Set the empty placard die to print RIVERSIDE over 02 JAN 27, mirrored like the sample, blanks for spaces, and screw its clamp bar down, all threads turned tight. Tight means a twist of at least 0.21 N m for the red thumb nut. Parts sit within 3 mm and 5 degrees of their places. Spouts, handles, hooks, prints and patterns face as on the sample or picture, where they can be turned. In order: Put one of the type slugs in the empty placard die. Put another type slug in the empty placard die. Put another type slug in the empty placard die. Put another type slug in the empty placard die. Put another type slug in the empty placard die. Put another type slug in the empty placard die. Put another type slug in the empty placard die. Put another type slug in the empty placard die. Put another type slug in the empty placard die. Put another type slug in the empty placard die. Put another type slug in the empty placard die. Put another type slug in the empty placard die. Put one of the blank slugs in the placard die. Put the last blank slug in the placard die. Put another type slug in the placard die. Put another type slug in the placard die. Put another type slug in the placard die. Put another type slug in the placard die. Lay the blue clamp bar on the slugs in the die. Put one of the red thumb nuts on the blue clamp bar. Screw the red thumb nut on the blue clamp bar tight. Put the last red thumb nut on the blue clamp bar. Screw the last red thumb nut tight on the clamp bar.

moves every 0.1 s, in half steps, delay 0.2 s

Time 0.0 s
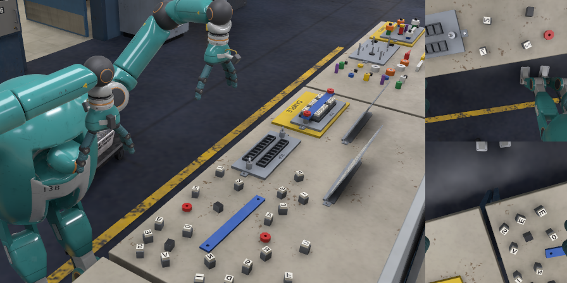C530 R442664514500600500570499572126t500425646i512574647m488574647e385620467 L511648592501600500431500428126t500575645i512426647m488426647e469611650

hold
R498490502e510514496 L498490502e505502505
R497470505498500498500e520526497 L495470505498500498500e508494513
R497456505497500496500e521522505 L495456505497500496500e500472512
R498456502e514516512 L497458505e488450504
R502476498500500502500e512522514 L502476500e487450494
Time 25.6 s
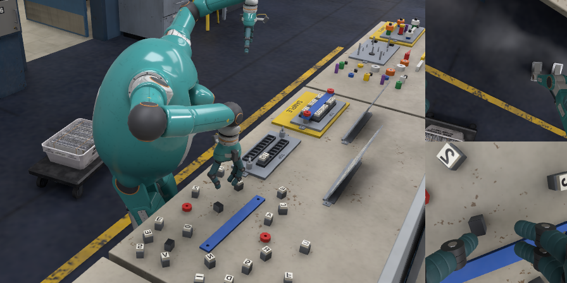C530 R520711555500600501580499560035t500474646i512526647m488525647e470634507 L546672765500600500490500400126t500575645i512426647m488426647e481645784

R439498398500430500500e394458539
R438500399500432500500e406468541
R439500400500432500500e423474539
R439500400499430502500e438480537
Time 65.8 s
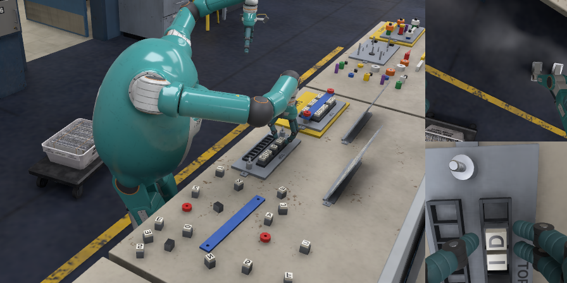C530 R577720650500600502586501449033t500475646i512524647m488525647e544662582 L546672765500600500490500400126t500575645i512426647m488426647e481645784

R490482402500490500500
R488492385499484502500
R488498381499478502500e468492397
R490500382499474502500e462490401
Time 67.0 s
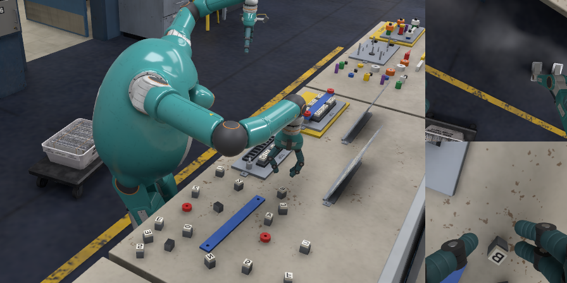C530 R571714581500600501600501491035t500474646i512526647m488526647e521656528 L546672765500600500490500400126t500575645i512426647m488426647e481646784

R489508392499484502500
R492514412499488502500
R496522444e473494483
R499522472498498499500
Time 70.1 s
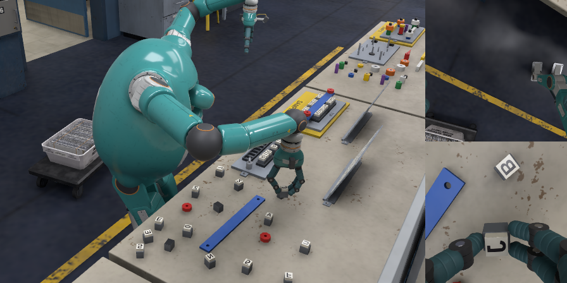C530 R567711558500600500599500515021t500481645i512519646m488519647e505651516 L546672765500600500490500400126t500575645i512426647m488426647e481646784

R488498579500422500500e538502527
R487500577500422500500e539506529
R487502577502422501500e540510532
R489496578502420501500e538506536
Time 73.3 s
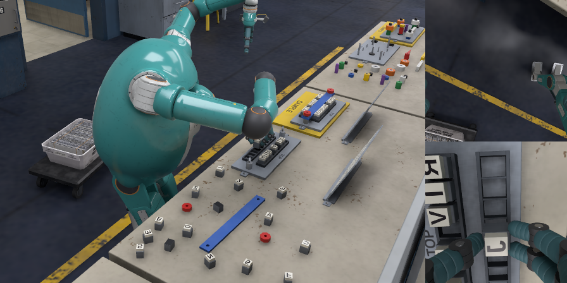C530 R553719637499600501414499551021t500481645i512519646m488519647e541662563 L546672765500600500490500400126t500575645i512426647m488426647e481645784

hold
R500500500
R500504500498500499500
R500508500
R500508500
R500510500
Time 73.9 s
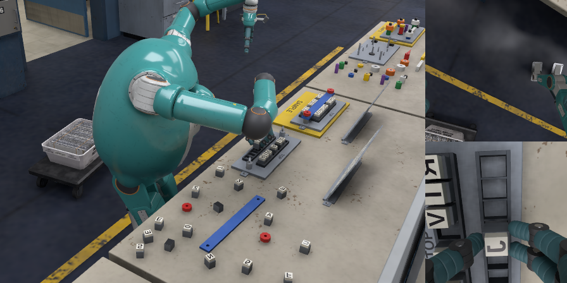C530 R553720638500600501414499551021t500481645i512519646m488519647e541662563 L546672765500600500490500400126t500575645i512426647m488426647e481645784

R500510500
R500510500
R500510500
R500508500
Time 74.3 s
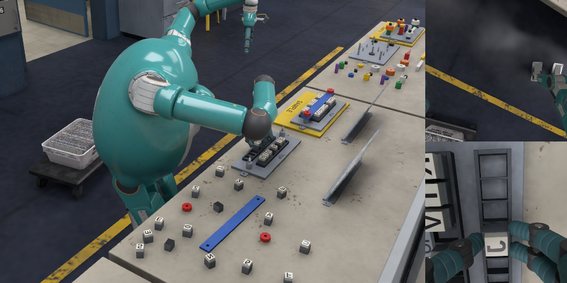C530 R553722638500600501414500551021t500481645i512519646m488519647e541663563 L546672765500600500490500400126t500575645i512426647m488426647e481645784

R500506500
R500504500
hold
hold
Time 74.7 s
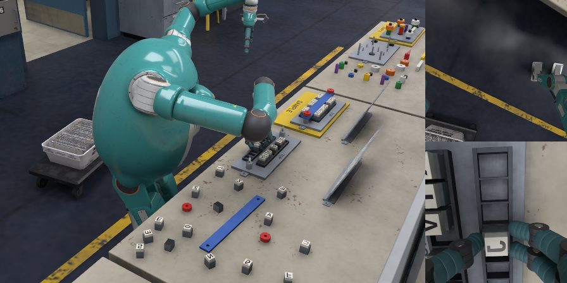C530 R553724638500600501414500551021t500481645i512519646m488519647e541664563 L546672765500600500490500400126t500575645i512426647m488426647e481645784

Rt500505498i500497499m500496499
Rt500501500i500499500m500499500
Rt500498500i500501500m500502500
Rt500497500i500503500m500503500
Rt500496500i500504500m500504500
Ri500504500m500504500
Rt500497500i500502500
hold
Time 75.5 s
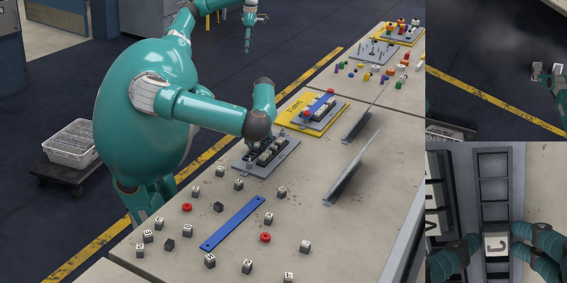C530 R553724638500600501414500551029t500477646i512523647m488523647e541664563 L546672765500600500490500400126t500575645i512426647m488426647e481645784

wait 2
R500490500
R500472500
R498454487t500499500i500501500m500501500
R490446463
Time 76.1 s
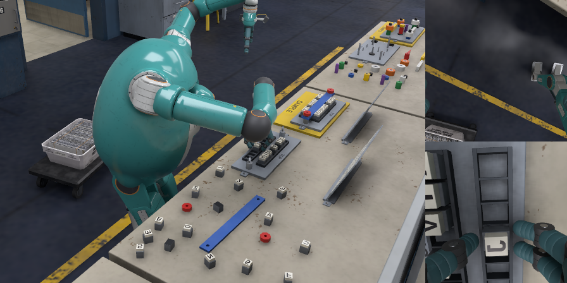C530 R553723638500600501414500551033t500474646i512524647m488525647e541664563 L546672765500600500490500400126t500575645i512426647m488426647e481645784

R482452432500502500500
R473470405500504500500
R469488387499506502500
R467496383499508502500
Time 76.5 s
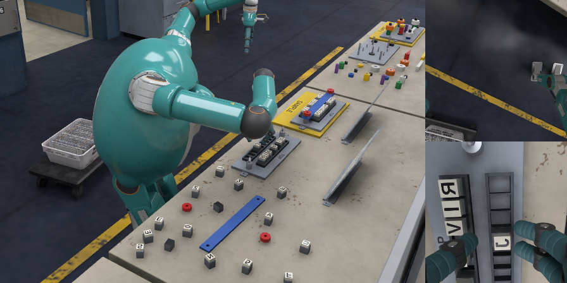C530 R551713630500600501414500551035t500474646i512525647m488525647e539658555 L546672765500600500490500400126t500575645i512426647m488426647e481645784

R467500383500510500500
R468500384500512500500e413478400
R468500384499512502500e403472409
R467500386499512502500e393470419
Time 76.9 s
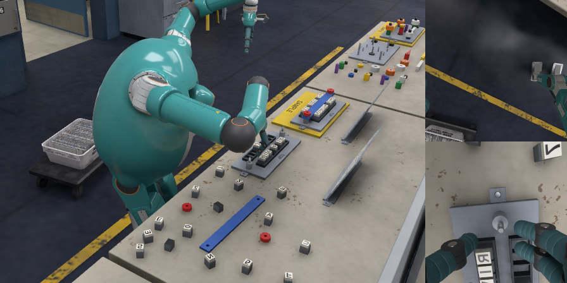C530 R544711605501600501417500556035t500474646i512525647m488526647e525656532 L546672765500600500490500400126t500575645i512426647m488426647e481645784

R468500384497512501500
R467500383497512501500
R467500383499512502500
R467500383500512500500
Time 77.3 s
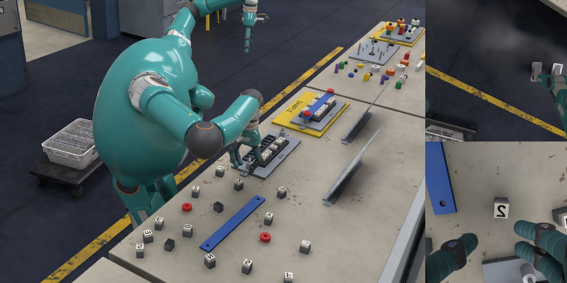C530 R537711580500600501423500564035t500474646i512525647m488526647e501649513 L546672765500600500490500400126t500575645i512426647m488426647e481645784

R467500383500512500500
R467498383499512502500
R468498381499512502500
R467500383498512499500
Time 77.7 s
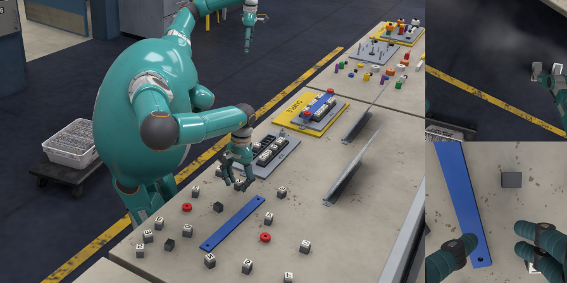C530 R530711554500600501429500570035t500474646i512525647m488526647e474638506 L546672765500600500490500400126t500575645i512426647m488426647e481645784

R468500384498512499500
R468500384499512502500
R468500384499512502500
R467500383498510499500e466484514
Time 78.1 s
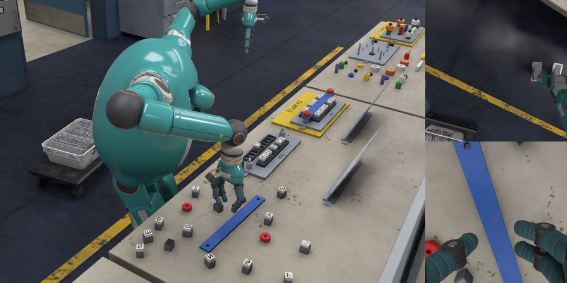C530 R523711529500600500436500577035t500474646i512525647m488526647e456627509 L546672765500600500490500400126t500575645i512426647m488426647e481645784

R467508387498508499500
R471518397
R477528420499502502500
R487536452
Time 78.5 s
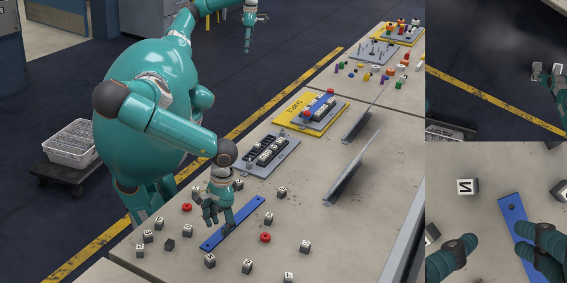C530 R516712504501600500442500581035t500474646i512525647m488526647e448623512 L546672765500600500490500400126t500575645i512426647m488426647e481646784

R495530479
R498514495
hold
hold
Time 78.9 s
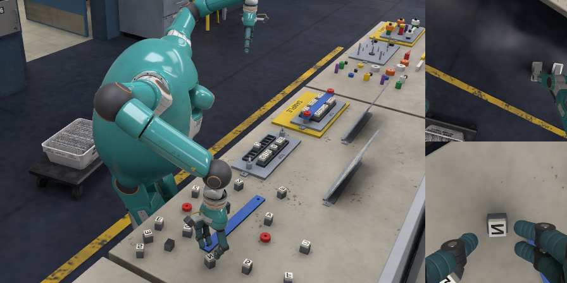C530 R513718491500600500443500582035t500474646i512525647m488526647e450624511 L546672765500600500490500400126t500575645i512426647m488426647e481646784

hold
R499516502
R500532504500502500500
R500538504
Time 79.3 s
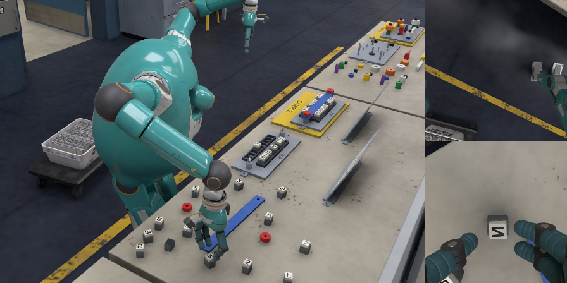C530 R513718491500600500443500582035t500474646i512525647m488526647e450624511 L546672765500600500490500400126t500575645i512426647m488426647e481646784

R499536502
R497522501
hold
R500500500
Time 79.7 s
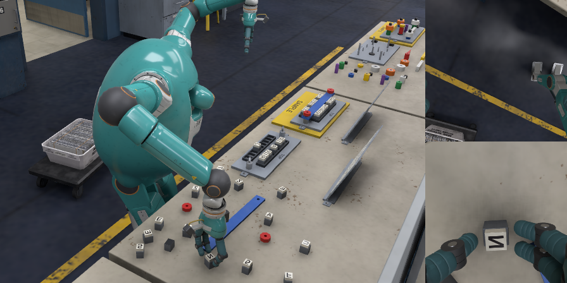C530 R513726492500600500443500582035t500474646i512525647m488526647e453627510 L546672765500600500490500400126t500575645i512426647m488426647e481646784

hold
Rt500505500i500496500m500495500
Rt500506500i500495500m500494500
Rt500506500i500495500m500494500
Rt500506500i500495500m500494500
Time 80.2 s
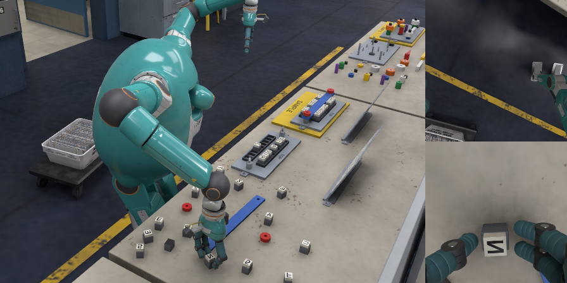C530 R513727492500600500443500582033t500475646i512525647m488525647e453627510 L546672765500600500490500400126t500575645i512426647m488426647e481646784

Rt500503500i500495500m500494500
Rt500502499i500499500m500498499
Rt500506498i500497499m500496498
R501500498t500510496i500495498m500494497
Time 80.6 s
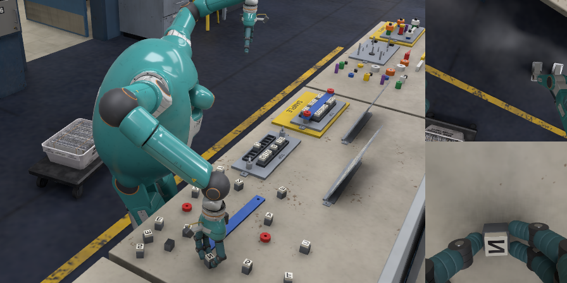C530 R513727492500600500443500582023t500479646i512520647m488519648e453627510 L546672765500600500490500400126t500575645i512426647m488426647e481646784

Rt500511496i500493497m500492497
hold
Ri500493498m500491498
hold
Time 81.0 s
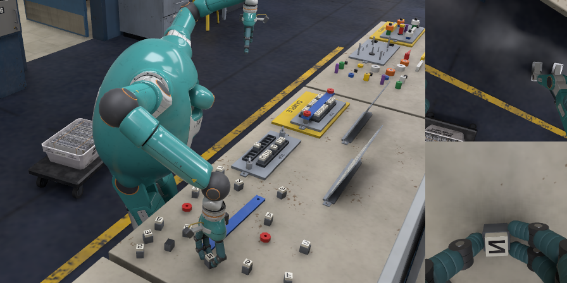C530 R513727492500600500443500582021t500481645i512519646m488519647e453627509 L546672765500600500490500400126t500575645i512426647m488426647e481646784

R500496500
R500480500
R501458503
R505434516
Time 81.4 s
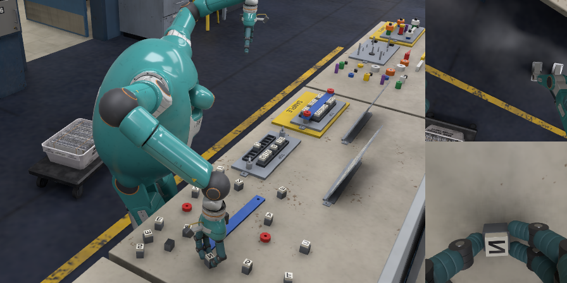C530 R513726492500600500443500582021t500481645i512519647m488519647e453627510 L546672765500600500490500400126t500575645i512426647m488426647e481646784

R511422535
R520436569500498500500
R529460599500496500500
R535482613500494500500
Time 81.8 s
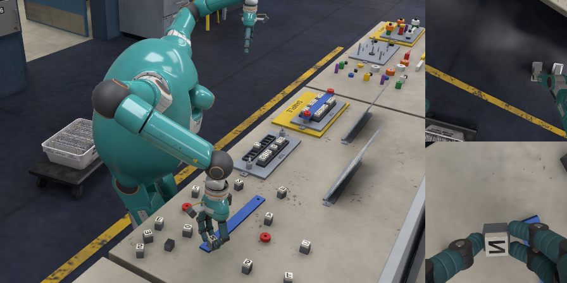C530 R515712497500600500443500582021t500481645i512519647m488519647e449623512 L546672765500600500490500400126t500575645i512426647m488426647e481646784

R538494617502492501500
R537500619503490499500
R537502619503490499500
R536502621500488500500
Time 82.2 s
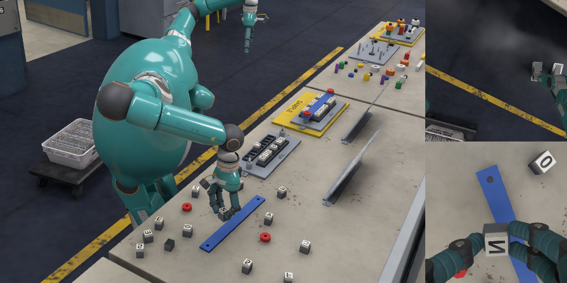C530 R522708522500600500439500579021t500481645i512519647m488519647e451624511 L546672765500600500490500400126t500575645i512426647m488426647e481646784

R537500619500488500500
R539500620503490499500e602556490
R539500620503490499500
R537500619500488500500
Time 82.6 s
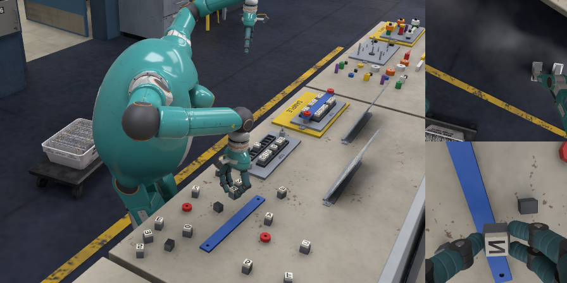C530 R530708548500600500432500574021t500481645i512519647m488519647e466634507 L546672765500600500490500400126t500575645i512426647m488426647e481646784

R536502621502488501500
R536500621503488499500
R536500621503488499500
R536500621500490500500e620528577
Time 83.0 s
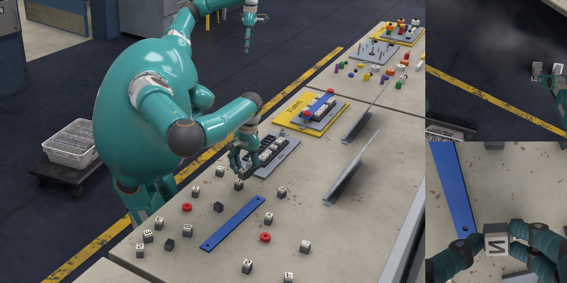C530 R538708574500600500426500568021t500481645i512519647m488519647e493646510 L546672765500600500490500400126t500575645i512426647m488426647e481645784

R536500621500490500500e614520589
R536500621501488498500e599518595
R536502621503488499500e586516602
R536500621502488501500
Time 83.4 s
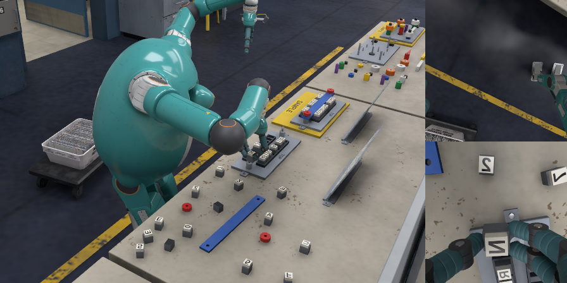C530 R545708600500600500421500561021t500481645i512519647m488519647e520654526 L546672765500600500490500400126t500575645i512426647m488426647e481645784

R536500621502490501500
R536502621501492498500
R534506615501494498500
R529522599501494498500
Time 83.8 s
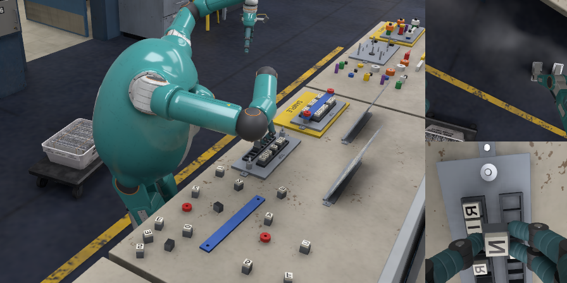C530 R553708627499600501416499555021t500481645i512519647m488519647e537656550 L546672765500600500490500400126t500575645i512426647m488426647e481646784

R523538580
R513546545
R505544516
R500528500
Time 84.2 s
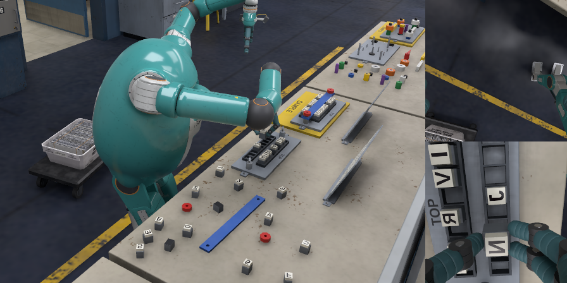C530 R559714647499600500415499552021t500481645i512519647m488519647e543659572 L546672765500600500490500400126t500575645i512426647m488426647e481646784

hold
hold
hold
R500500500
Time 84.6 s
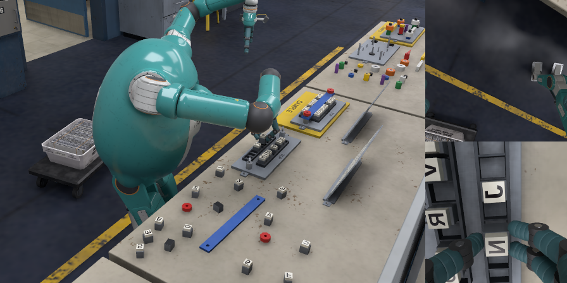C530 R559719647500600501415499552021t500481645i512519647m488519647e543663573 L546672765500600500490500400126t500575645i512426647m488426647e481646784

R500502500
R502506501499498502500
R502508501
R500508500
R500510500
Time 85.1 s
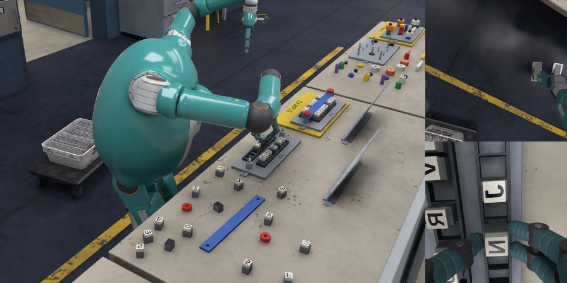C530 R559720647499600501414499551021t500481645i512519647m488519647e543663574 L546672765500600500490500400126t500575645i512426647m488426647e481646784

R500510500
R500510500
R500510500
R500508500
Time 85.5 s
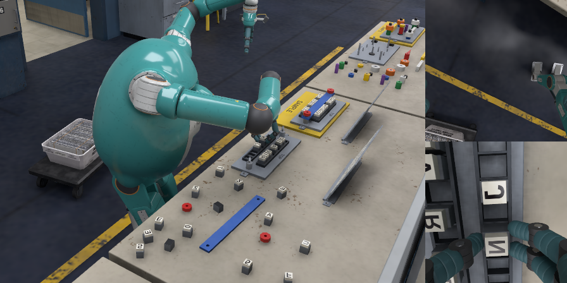C530 R559722647499600501414499551021t500481645i512519647m488519647e543664574 L546672765500600500490500400126t500575645i512426647m488426647e481646784

R500506500
hold
hold
hold
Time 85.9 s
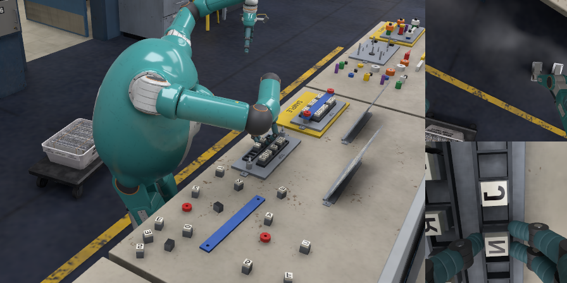C530 R559723647499600501414499551021t500481645i512519647m488519647e543665574 L546672765500600500490500400126t500575645i512426647m488426647e481646784

Rt500505499i500496499m500495499
Rt500501500i500499500m500499500
Rt500499500i500502500m500502500
Rt500498500i500503500m500503500
Rt500496500i500504500m500504500
Rt500495500i500504500m500505500
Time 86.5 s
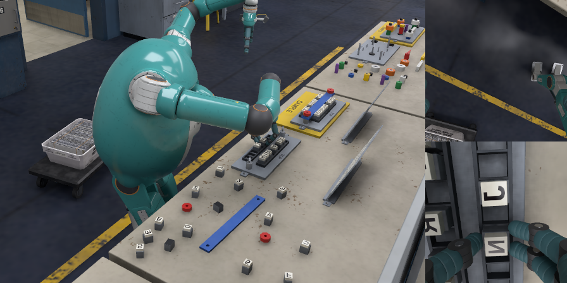C530 R559723647499600501414499551024t500479646i512520647m488520648e543665574 L546672765500600500490500400126t500575645i512426647m488426647e481646784

Ri500502500
Rm500502499
Rm500500499
hold
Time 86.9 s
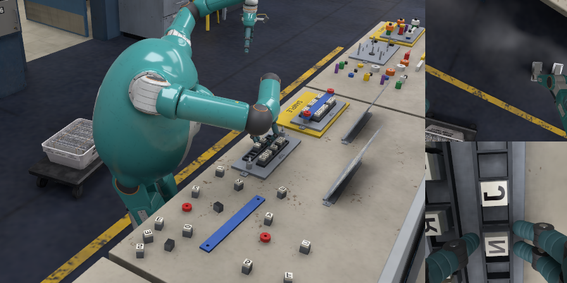C530 R559723647499600501414499551033t500475646i512524647m488525648e543665574 L546672765500600500490500400126t500575645i512426647m488426647e481646784

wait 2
R500490500
R501470498
R500454487500504500500i500501500m500501500
R499448463500508500500e498464465
R499456438500524500500
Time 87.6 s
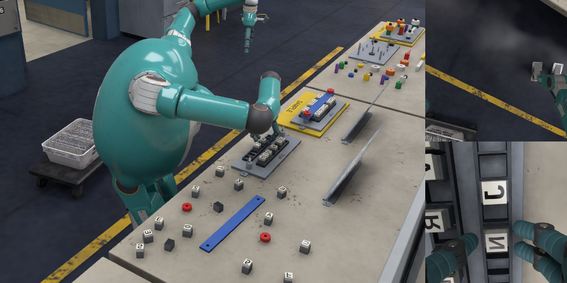C530 R559721647499600501414499551034t500474646i512524647m488525647e543663574 L546672765500600500490500400126t500575645i512426647m488426647e481646784

R499472416500552500500i500501500
R496488412499572502500
R497496424499580502500
R497498437500582500500
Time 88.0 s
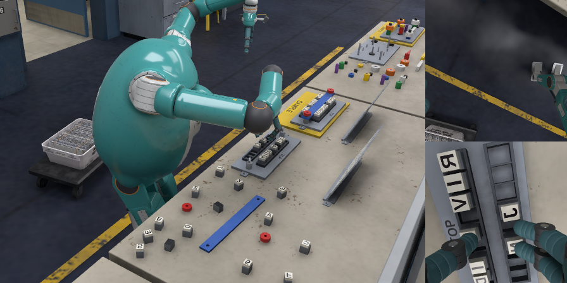C530 R559712635500600501427499568034t500474646i512525647m488525647e541658562 L546672765500600500490500400126t500575645i512426647m488426647e481646784

R498500444500580500500
R498502444498580499500
R498500444498582499500e474492455
R499500445500582500500e473490457
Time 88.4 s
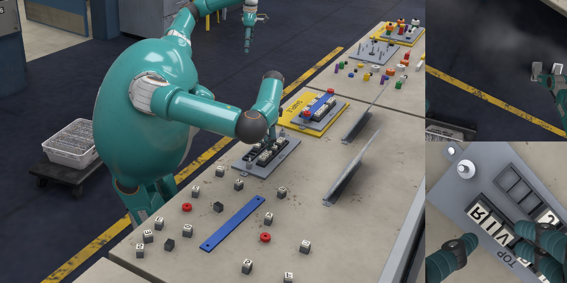C530 R558711620500600501478499597035t500474646i512526647m488526647e536658548 L546672765500600500490500400126t500575645i512426647m488426647e481646784

R499500445499582502500
R498502444499582502500
R497498446500582500500
R498500444500582500500
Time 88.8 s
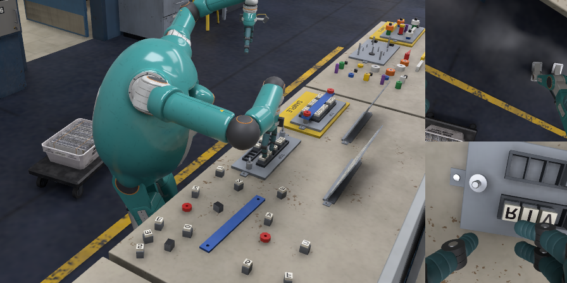C530 R558711608500600501538499592035t500474646i512526647m488526647e530657538 L546672765500600500490500400126t500575645i512426647m488426647e481646784

R499500445498580499500
R499500445498582499500
R499500445500582500500
R498500444500580500500e463488467
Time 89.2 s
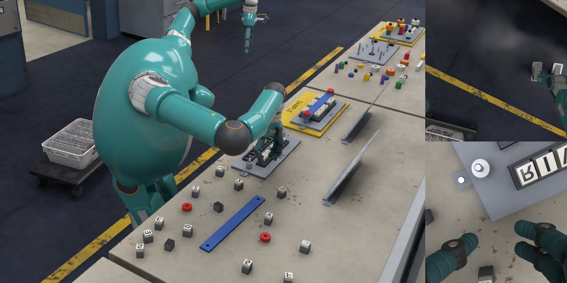C530 R558711596501600501584499554035t500474646i512526647m488526647e523657530 L546672765500600500490500400126t500575645i512426647m488426647e481646784

R498500444500582500500e463486467
R497500446500582500500e464488470
R497502446499582502500e465492472
R499498445498582499500e464488474
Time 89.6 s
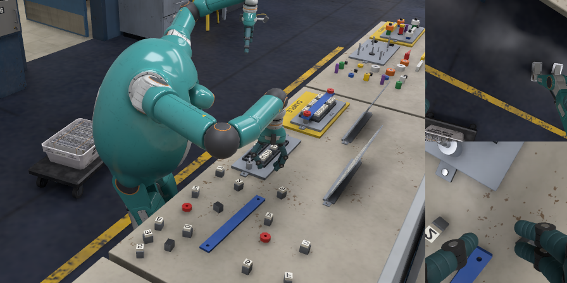C530 R557711584501600500600499495035t500474646i512526647m488526647e515654522 L546672765500600500490500400126t500575645i512426647m488426647e481645784

R499500445498582499500
R498502444500582500500
R498498444500582500500
R498500444500580500500
